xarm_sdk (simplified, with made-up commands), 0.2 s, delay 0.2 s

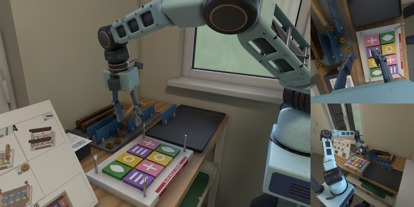R 545 103 925, -2 -21 -98, -100 -4 3, 63. Base. Camera 128 668 1237, 45 -82 -35, -87 -49 2
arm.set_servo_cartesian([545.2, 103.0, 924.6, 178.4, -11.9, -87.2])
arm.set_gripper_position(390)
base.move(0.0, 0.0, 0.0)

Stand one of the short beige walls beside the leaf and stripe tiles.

arm.set_servo_cartesian([608.9, 11.1, 906.8, 179.2, -7.2, -81.3])
arm.set_gripper_position(298)
base.move(0.0, 0.1, 0.0)
